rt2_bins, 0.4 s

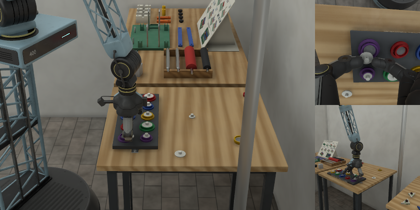R 591 -81 40, -3 6 -100, -43 90 6, 16, tips 0 -21 158, 30 124 157, 0 19 160, -30 125 157. Camera 1299 -1281 934, -39 78 -49, 90 44 0

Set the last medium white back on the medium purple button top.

0 128 128 127 128 128 128 249 128 129 128 128 128 128 128 125 127 128 127 128
